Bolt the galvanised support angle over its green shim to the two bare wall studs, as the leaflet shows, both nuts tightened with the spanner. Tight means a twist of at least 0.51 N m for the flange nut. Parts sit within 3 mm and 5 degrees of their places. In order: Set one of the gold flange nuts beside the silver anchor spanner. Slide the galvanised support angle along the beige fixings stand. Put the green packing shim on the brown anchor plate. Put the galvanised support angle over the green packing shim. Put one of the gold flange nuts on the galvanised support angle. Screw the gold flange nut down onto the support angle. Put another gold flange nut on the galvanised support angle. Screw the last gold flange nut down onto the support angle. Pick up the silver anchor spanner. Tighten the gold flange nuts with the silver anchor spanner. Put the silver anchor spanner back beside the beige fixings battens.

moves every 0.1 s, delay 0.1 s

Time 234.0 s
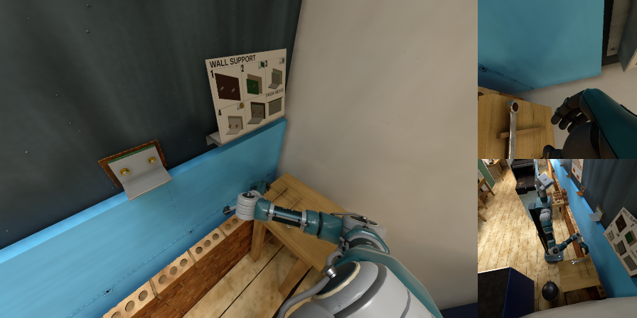C541 R531661361549585519500478598031t515524624i521570625m504570625r488571622l472572609e584617294 E468540

R517511501502521525500e513499487
R518511500502521524500
R518511500501522523500
R519512499500522523500
R520512498499523522500
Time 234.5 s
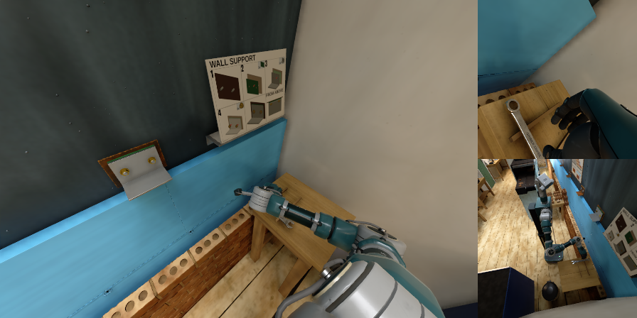C541 R538667361517598509541485590031t515524624i521570625m504570625r488571622l472572609e588617288 E468540

R521513498499524520500
R517522498499520516500
R512533498499515512500e497512485
R506526498500508506500
R502511499
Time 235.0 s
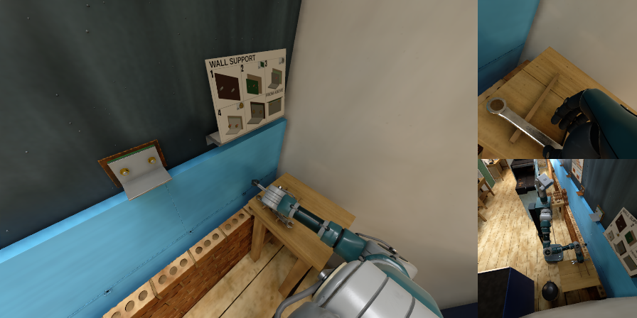C541 R545679360490599505571503571031t515524624i521570625m504570625r488571622l472572609e589622279 E468540

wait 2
R500499498500500500500
hold
R499504499
R498513500
R498521500
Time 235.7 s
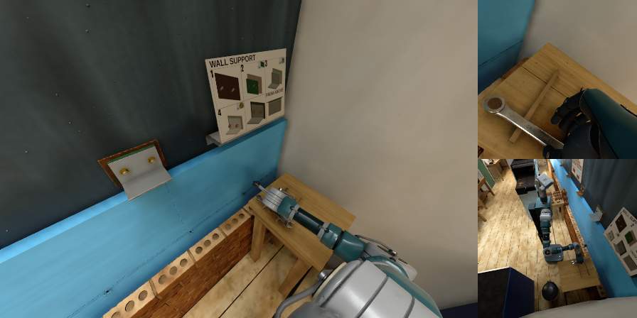C541 R545681360490599506571503570031t515524624i521570625m504570625r488571622l472572609e588624278 E468540

R499520500
R500515499
hold
hold
hold
